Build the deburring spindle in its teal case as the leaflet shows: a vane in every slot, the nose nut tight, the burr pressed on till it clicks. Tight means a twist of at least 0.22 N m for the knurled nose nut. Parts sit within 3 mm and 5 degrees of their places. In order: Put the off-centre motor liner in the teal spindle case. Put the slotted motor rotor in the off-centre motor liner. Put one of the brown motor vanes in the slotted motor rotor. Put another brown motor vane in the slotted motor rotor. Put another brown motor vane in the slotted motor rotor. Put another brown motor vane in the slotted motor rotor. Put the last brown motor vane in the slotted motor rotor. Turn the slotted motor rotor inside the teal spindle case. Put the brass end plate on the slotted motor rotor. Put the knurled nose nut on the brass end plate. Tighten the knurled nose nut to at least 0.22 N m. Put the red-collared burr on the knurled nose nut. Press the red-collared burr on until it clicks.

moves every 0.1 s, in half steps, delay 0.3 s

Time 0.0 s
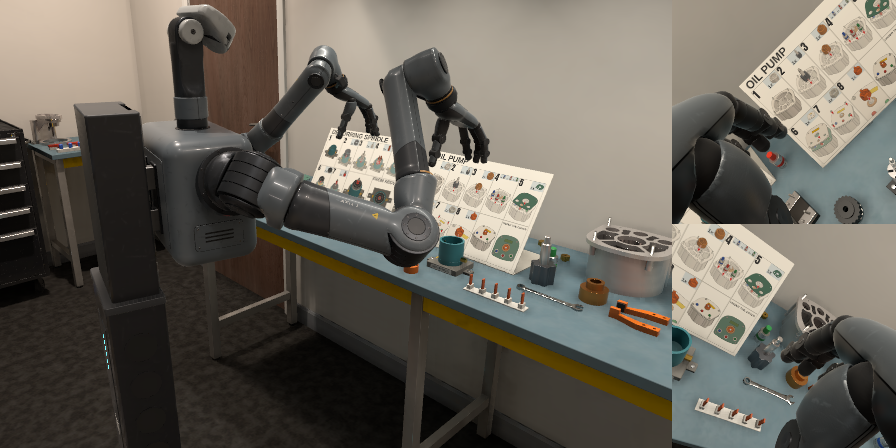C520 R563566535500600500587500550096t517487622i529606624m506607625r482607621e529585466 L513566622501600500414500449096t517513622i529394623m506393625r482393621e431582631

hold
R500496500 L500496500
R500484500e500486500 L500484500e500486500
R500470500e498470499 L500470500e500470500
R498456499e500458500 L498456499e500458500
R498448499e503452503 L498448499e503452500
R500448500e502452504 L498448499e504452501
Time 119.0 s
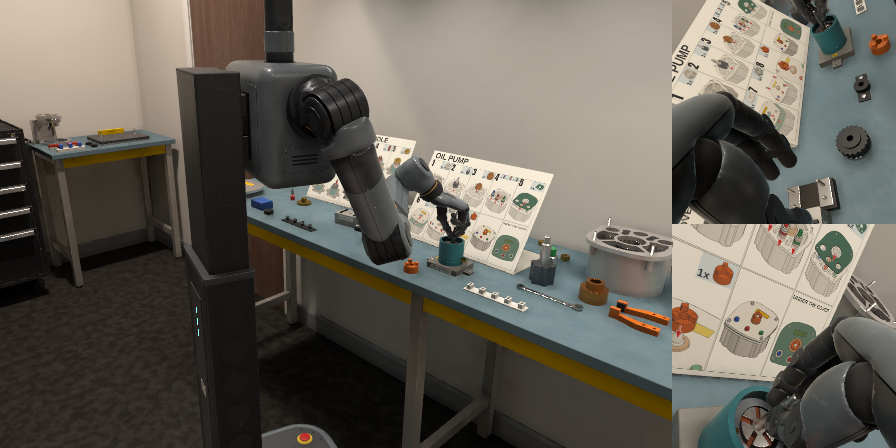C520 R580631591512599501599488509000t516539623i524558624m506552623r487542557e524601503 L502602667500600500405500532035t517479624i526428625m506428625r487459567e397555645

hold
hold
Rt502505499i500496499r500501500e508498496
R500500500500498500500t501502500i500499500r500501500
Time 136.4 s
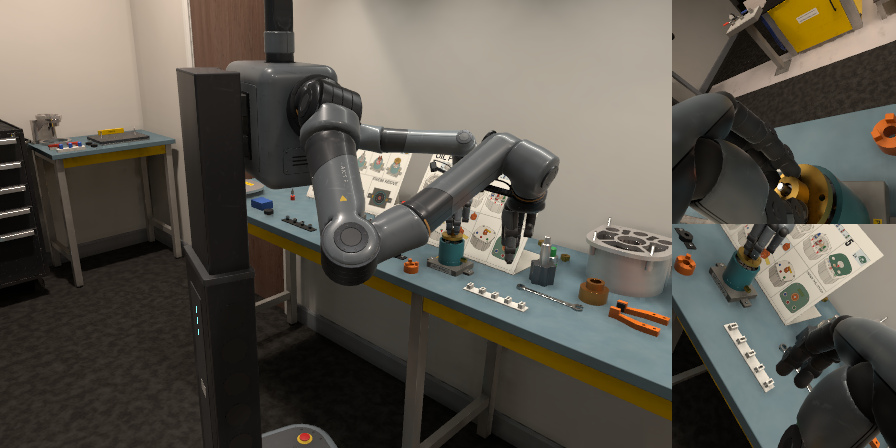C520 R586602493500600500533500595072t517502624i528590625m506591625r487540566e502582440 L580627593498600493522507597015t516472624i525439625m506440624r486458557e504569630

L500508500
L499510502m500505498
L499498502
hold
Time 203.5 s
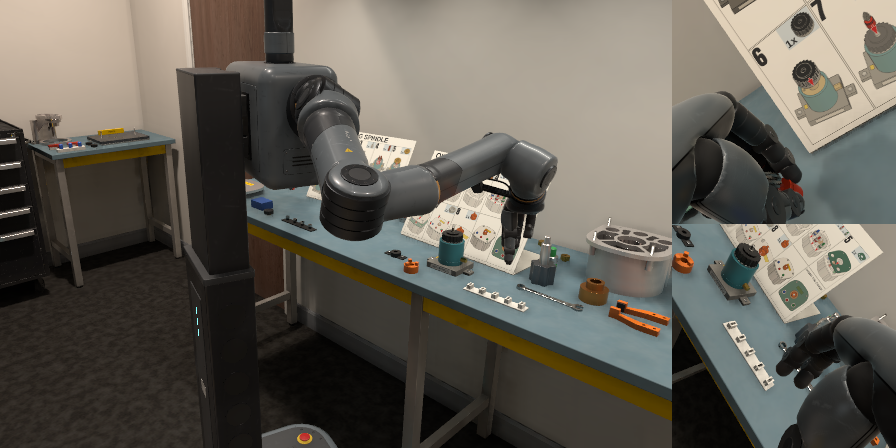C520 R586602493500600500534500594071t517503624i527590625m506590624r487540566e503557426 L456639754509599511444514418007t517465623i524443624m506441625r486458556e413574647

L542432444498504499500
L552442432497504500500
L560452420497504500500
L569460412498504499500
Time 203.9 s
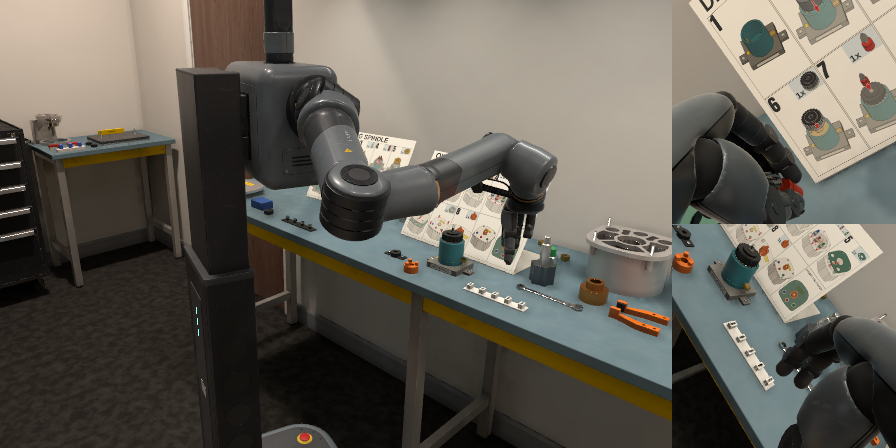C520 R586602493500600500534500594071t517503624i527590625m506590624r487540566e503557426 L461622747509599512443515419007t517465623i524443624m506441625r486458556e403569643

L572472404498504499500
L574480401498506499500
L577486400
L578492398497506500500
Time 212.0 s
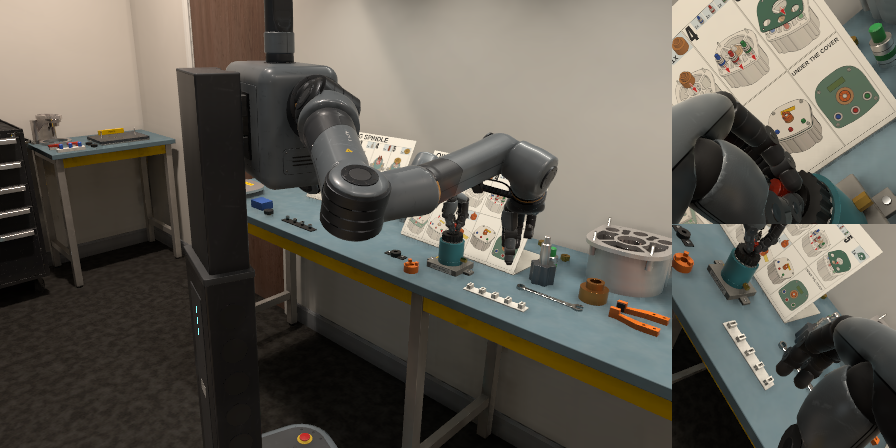C520 R586603493500600500534500594071t517503624i527590625m506590624r487540566e503557426 L581625591510599507425512435009t516467621i524450620m506434625r486457556e481596618

L499492502i500500501m500501500r500500504
L495478507503500500500t500497500
L496476509506500499500t500498500r500500501
Li500501500r500500501
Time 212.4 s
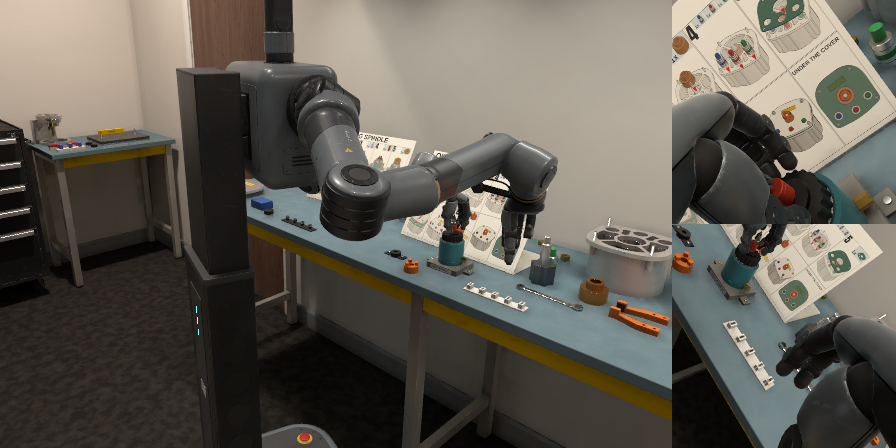C520 R586603493500600500534500594071t517503624i527590625m506590624r487540566e503557426 L581625592510599507425512435029t516477623i526430624m506432624r487460565e481596618

L499498502t500499500i500501500
hold
hold
L497496498
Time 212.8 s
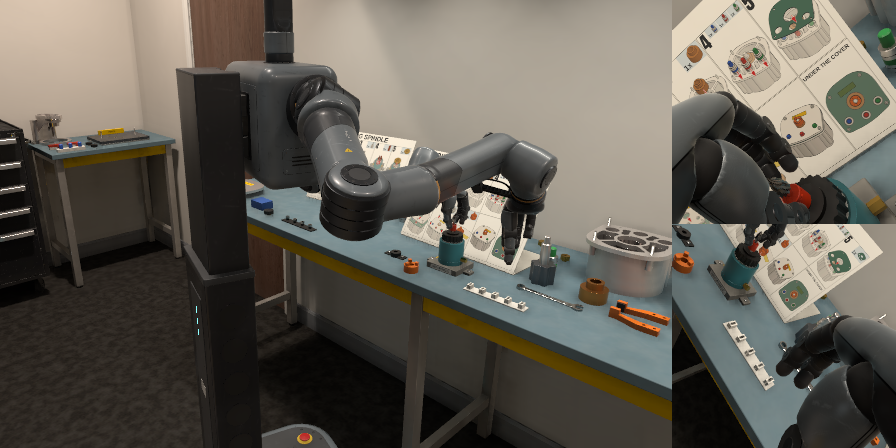C520 R586603493500600500534500594071t517503624i527590625m506590624r487540566e503557426 L581622593510599509425514435025t516474624i525433625m506432625r487460567e481596619

L495494497t500497500i500503500m500503500
L495496497t500495500i500505500m500505500
Li500505500m500505500
Lt500496500i499505500m500505500
Lt500496500i499505500m500505500
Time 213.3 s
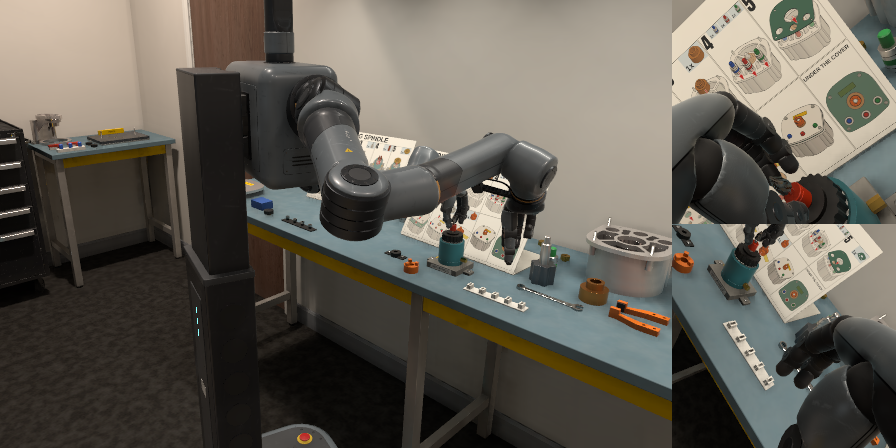C520 R586603493500600500534500594071t517503624i527590625m506590624r487540566e503557426 L580621593510599509425514435022t516473624i525434625m506434625r487460567e481596619

Lt500496500i499505500m500505500
Lt500496500i499506500m500505500
Lt501500500i500501500m500505500
L500500500t501493498i500505498m500503498
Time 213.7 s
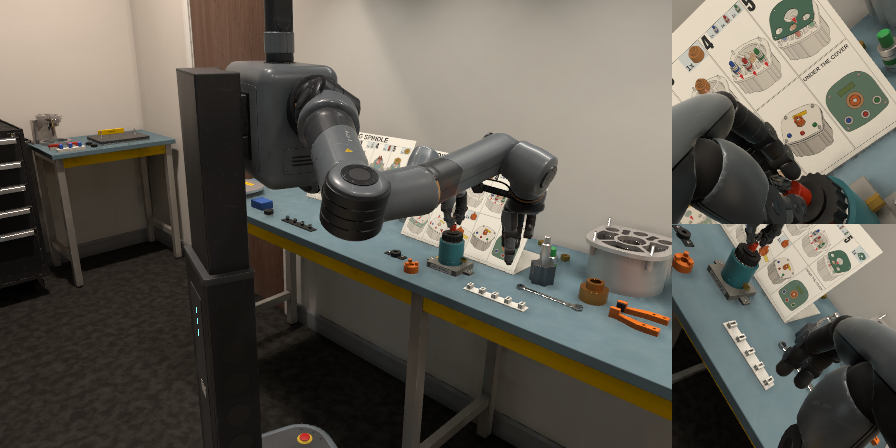C520 R586603493500600500534500594071t517503624i527590625m506590624r487540566e503557426 L580621592510599509425514435010t516467624i525441625m506440625r487460567e480596618

Li500504498r500500499
Lt500490497i500505498m500503498r500500498
Lm500504499r500500497
Lt501490497m500505498
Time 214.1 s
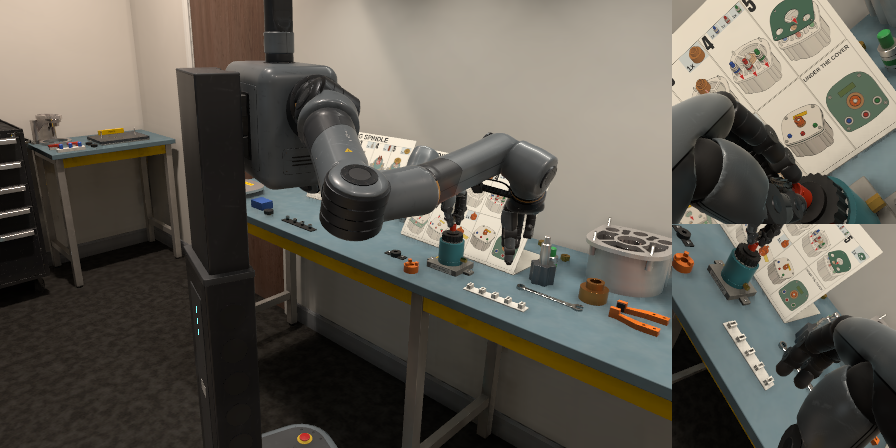C520 R586603493500600500534500594071t517503624i527590625m506590624r487540566e503557426 L580621592510599509425514435006t517466624i524443625m506444625r487460567e480596618

Lt502490497i500506498m500506497r500499498
Lt502489497r500499498
Lt502488497i499507498m500507497
L500506500t502487496r500500498
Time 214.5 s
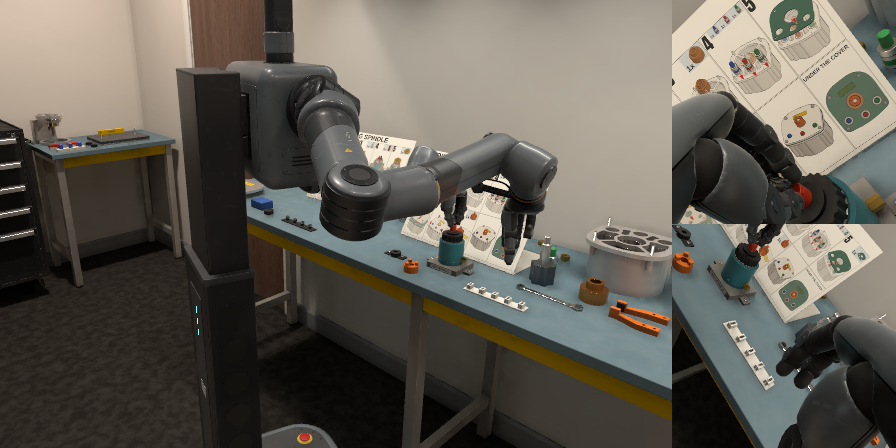C520 R586603493500600500534500594071t517503624i527590625m506590624r487540566e503557426 L580621592510599509425514435005t516465623i524444624m506443625r487460564e481596618

L500510500t502486496i499508498m500508497
L500514500t502485495i499508497m500509496
L500520500t502485495i499509497
L500524500t502484494m500510495
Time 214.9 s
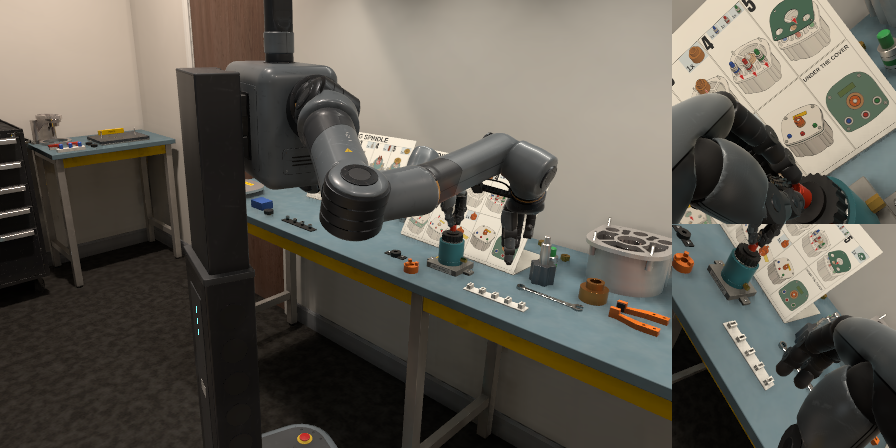C520 R586603493500600500534500594071t517503624i527590625m506590624r487540566e503557426 L580621592510599509425514435004t517464623i524444625m506443625r487459561e480596618

L500528500t502483494i499510496
L500534500t503482493
L502536501t503481493i499511496m500511495
L502540501t503480493
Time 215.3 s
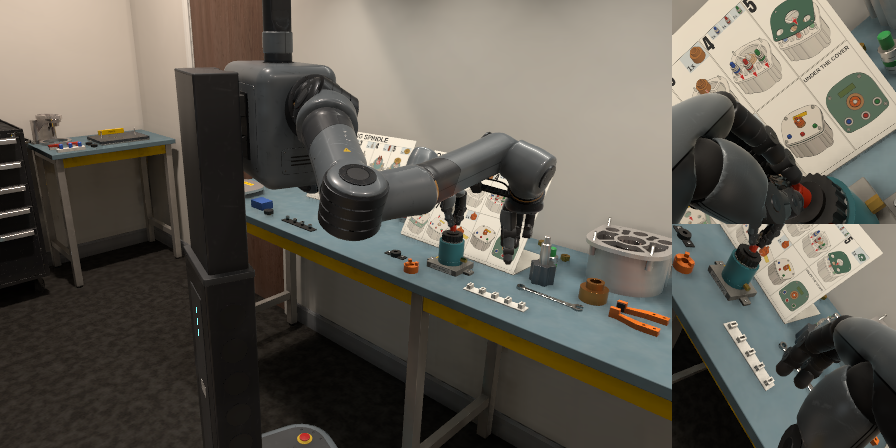C520 R586602493501600500534500594071t517503624i527590625m506590624r487540566e503557426 L580621592511599509425515435004t516463623i524444625m506443625r487459561e480596618

L502544501t503480492i499512495m500512494
L506504502499500502500
L506504502498500503500t503479492i499513495m500513494r500499499
Lt504478491i499514494m500514493
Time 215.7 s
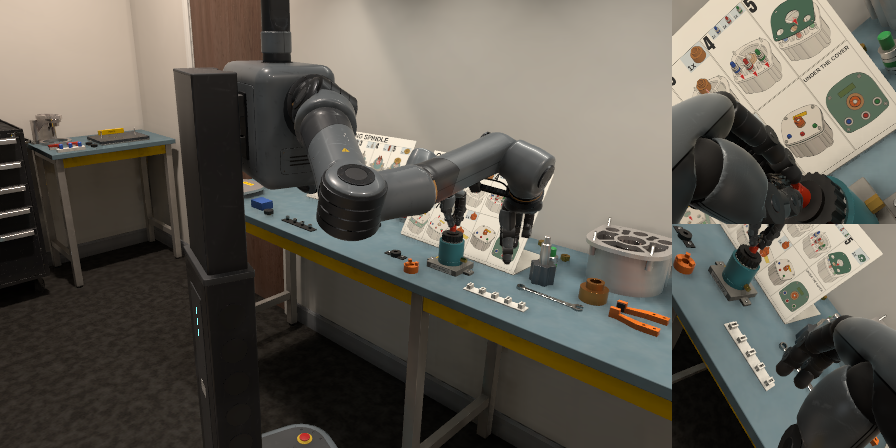C520 R585602493501600500534500594071t517503624i527590625m506590624r487540566e503557426 L580622592512599510426516435003t516462623i524443625m506442625r487459561e480596618

hold
L502506501500500500500t504476490i499514494m500514493r500500499
Lt504475489m500515492
L502504501
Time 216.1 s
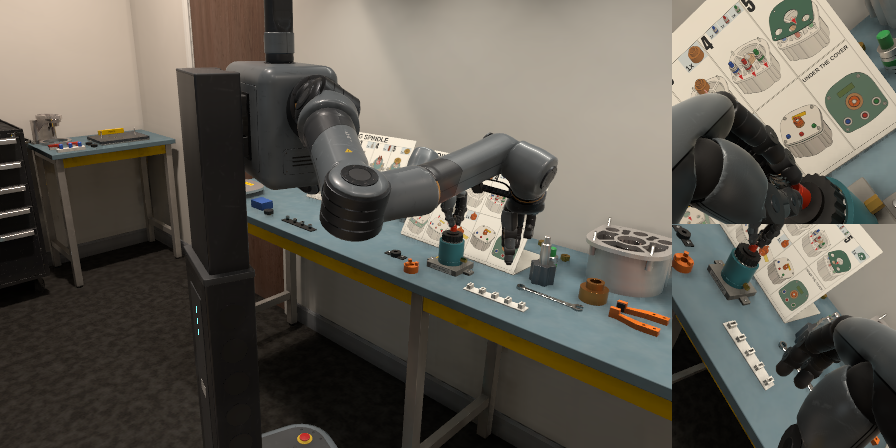C520 R586603493500600500534500594071t517503624i527590625m506590624r487540566e503557426 L580621592511599509425514435003t516463623i524444625m506442625r487458560e480596618

L499500502499500502500t505473488i499515494m500516492
L499494502
L500490500t505472487i499517493m500517491r500500499
L500486500t505471486m500518490
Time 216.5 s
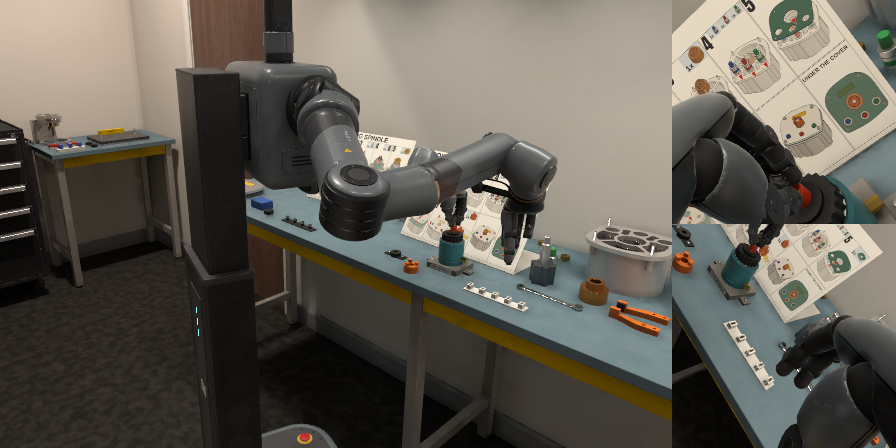C520 R586603493500600500534500594071t517503624i527590625m506590624r487540566e503557426 L580621592511599509425514435003t516462622i524444625m506442625r487458559e480596618

L500486500i499518492r500499499
L498500499t505469484m500518489
Lt505468484m500519489
L497498500t506468483i499518491r500500499
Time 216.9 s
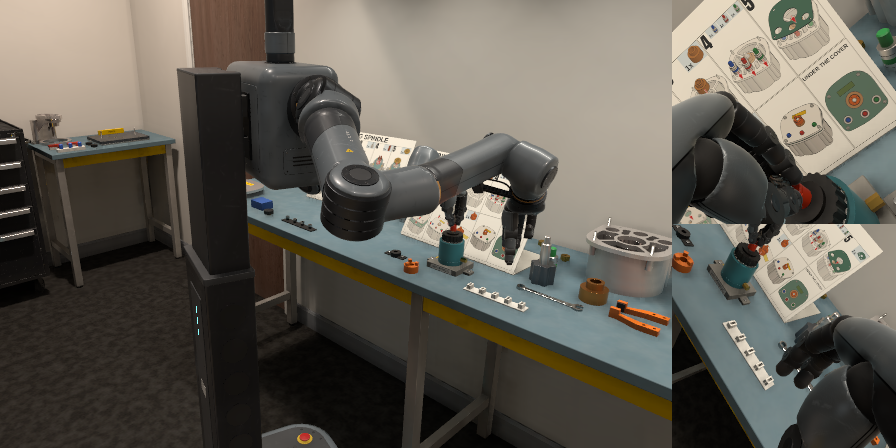C520 R586603493500600500534500594071t517503624i527590625m506590624r487540566e503557426 L580621592510599509425513435002t516462623i524444625m506443626r487458558e480596618

hold
Lt507466482i498519491m500520488
hold
L500498500t504478491i499512495m500513493
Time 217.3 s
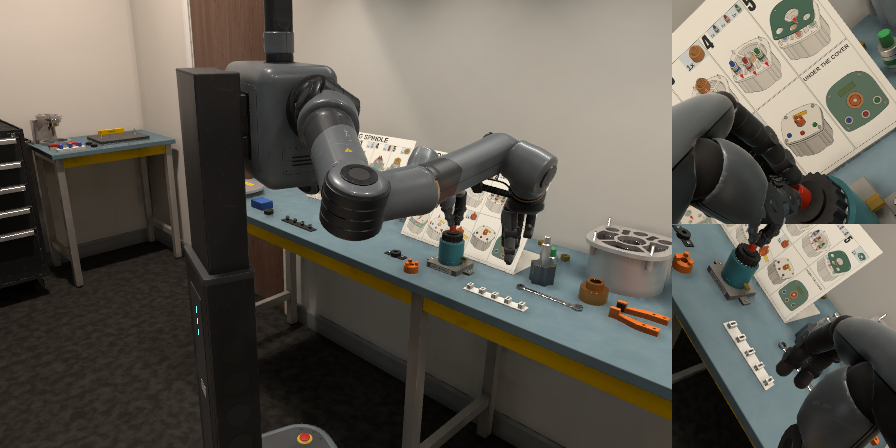C520 R586602493500600500534500594071t517503624i527590625m506590624r487540566e503557426 L580621592510599509425514435002t515462622i524445625m506442626r486457558e480596618

Lt501496499i500502499m500502499
L500498500500498500500t500501500i500499500m500499500
Lt500502500i500499500m500498500
Lt500502500i500499500m500498500
Lt500502500i500498500m500497500
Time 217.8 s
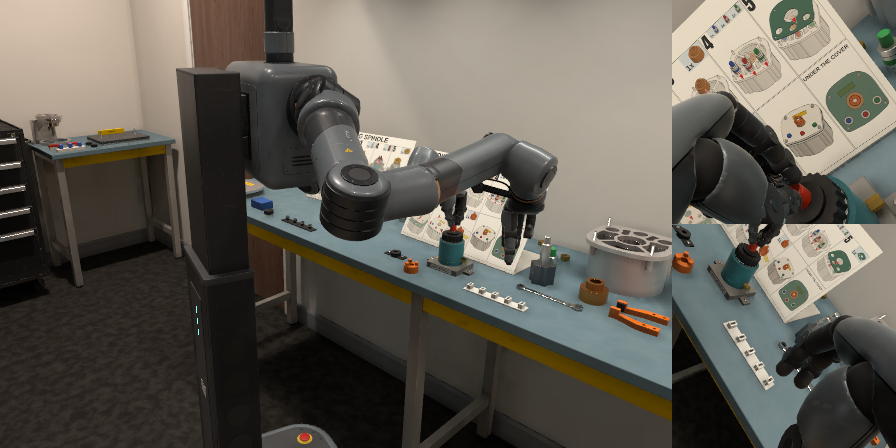C520 R586603493500600500534500594071t517503624i527590625m506590624r487540566e503557426 L580621592510599509425514435004t515463623i524443625m506442626r486458557e480596618

Lt501507500i501492499m500493499r500501503
Lt501514500i501487499m500489499r500501505
Lt502513500i501489500r500501505
Lt501506501m500495500r500501505
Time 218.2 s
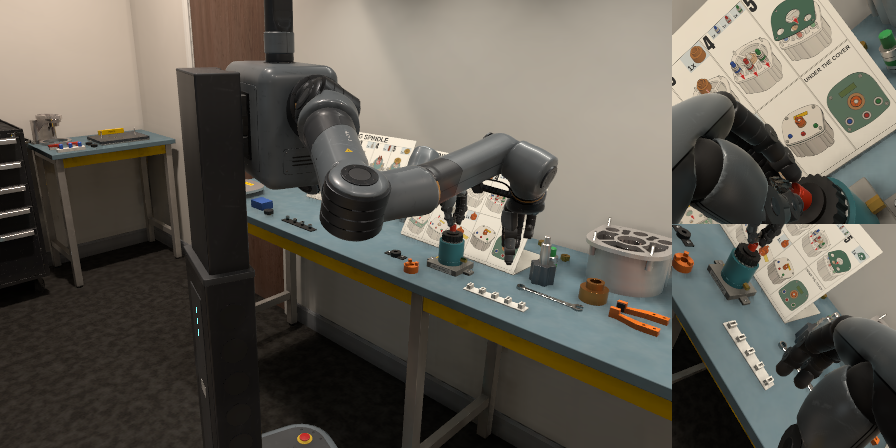C520 R586603493500600500534500594071t517503624i527590625m506590624r487540566e503557426 L580621592510599509426514434010t515466623i525441625m506439626r486458557e480596617

L498502499m500499500r500501505
Lt500498500
hold
hold
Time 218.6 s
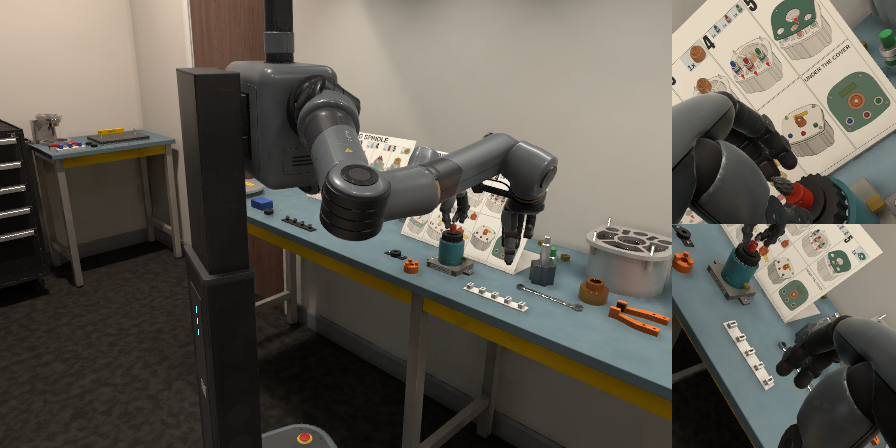C520 R586603493500600500534500594071t517503624i527590625m506590624r487540566e503557426 L580621592510599509426514434033t517479624i526429625m506429625r487459564e480596617

L499486502e508492513
L500468500e515486517
L501444498e523480516
L503430492500502500500e529480508
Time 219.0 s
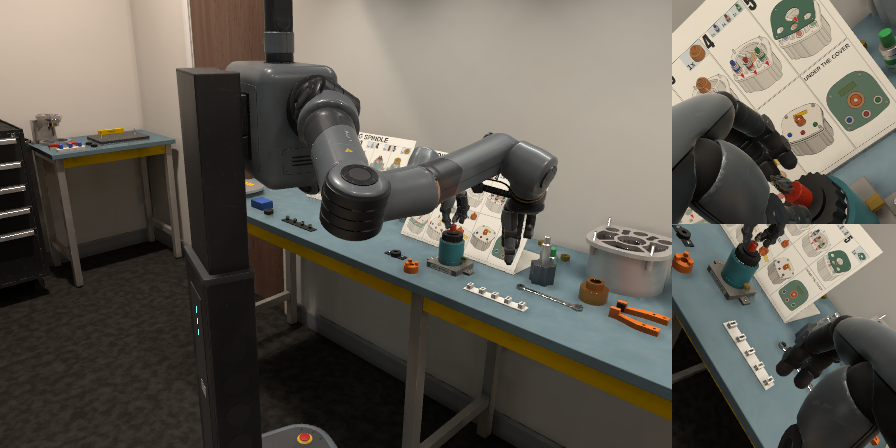C520 R586603493500600500534500594071t517503624i527590625m506590624r487540566e503557426 L580621592510599509426514434031t517477623i526429625m506429625r487460566e480596617

L506436477500508500500
L510454461499516502500
L517468437499530502500e536472508
L523478418500544500500e537466514
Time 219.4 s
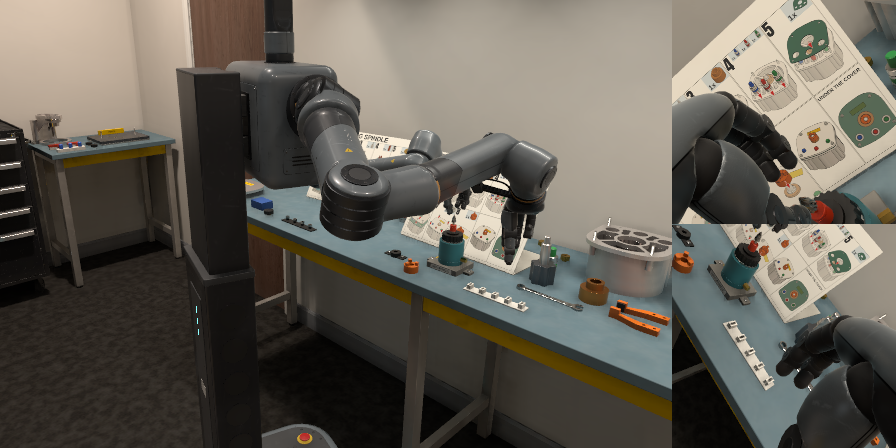C520 R586603493500600500534500594071t517503624i527590625m506590624r487540566e503557426 L580609591511599509425514435031t517477623i526429625m506429625r487460566e485593621

L521490417500546500500e533470508
L519498423500540500500e533468508
L514500441498528499500e527474504
L509500462498516499500
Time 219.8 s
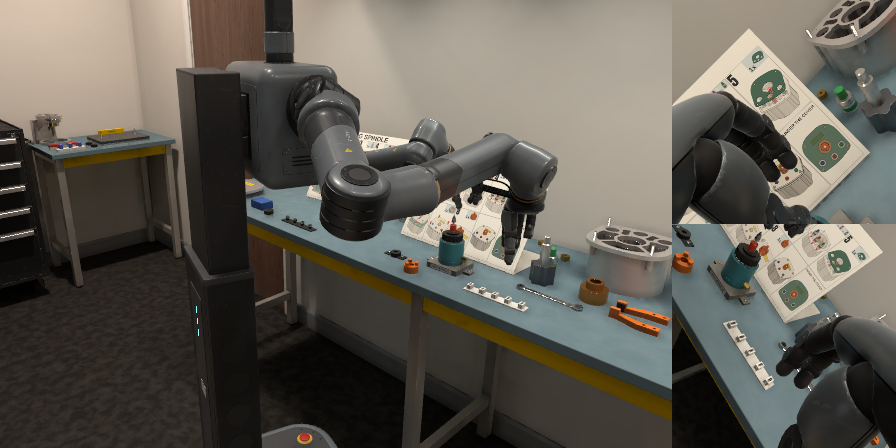C520 R586603493500600500534500594071t517503624i527590625m506590624r487540566e503557426 L584603577512599506411514456031t517477623i526429625m506429625r487460566e492587621

L505502482
hold
L500500500
hold
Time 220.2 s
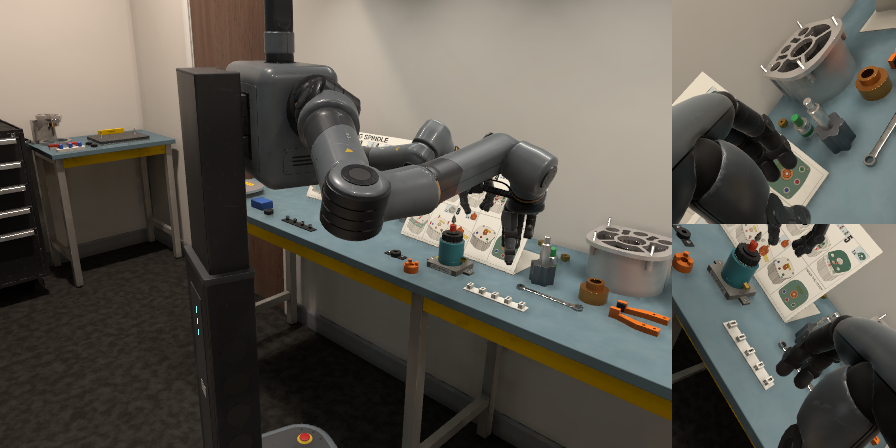C520 R586603493500600500534500594071t517503624i527590625m506590624r487540566e503557426 L587603565513599504405514472031t517477623i526429625m506429625r487460566e497582621

hold
hold
hold
hold
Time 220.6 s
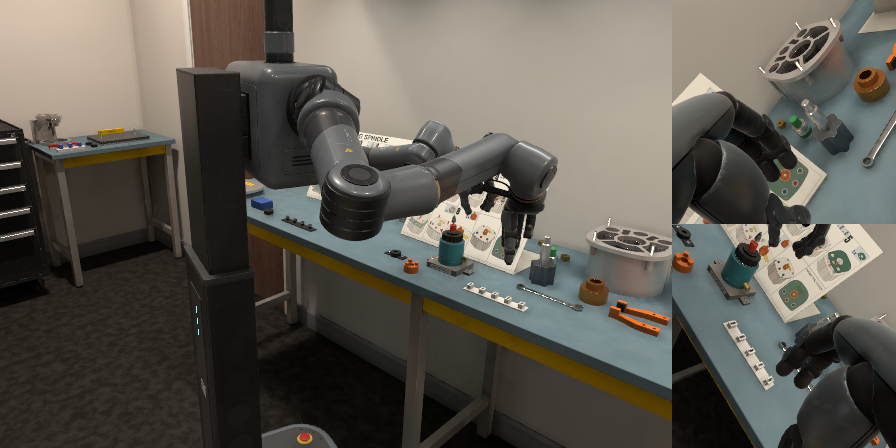C520 R586603493500600500534500594071t517503624i527590625m506590624r487540566e503557426 L588603565513599504405514472031t517477623i526429625m506429625r487460566e498582621

hold
hold
hold
hold
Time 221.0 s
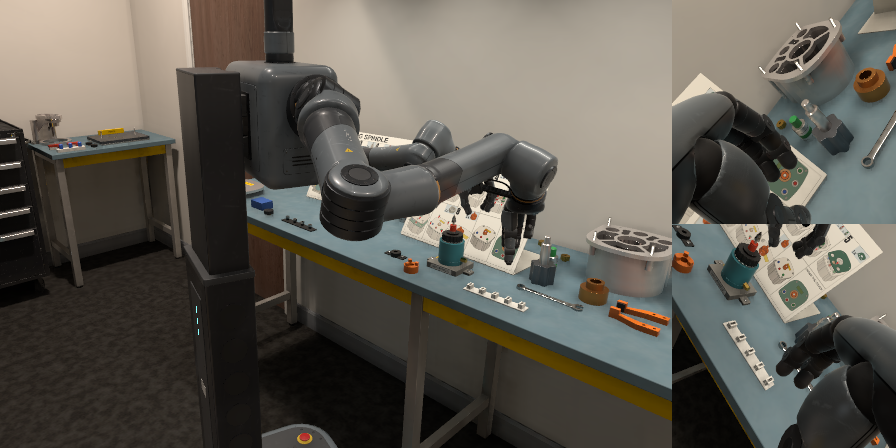C520 R586603493500600500534500594071t517503624i527590625m506590624r487540566e503557426 L588603565513599504405514472031t517477623i526429625m506429625r487460566e497583621

done
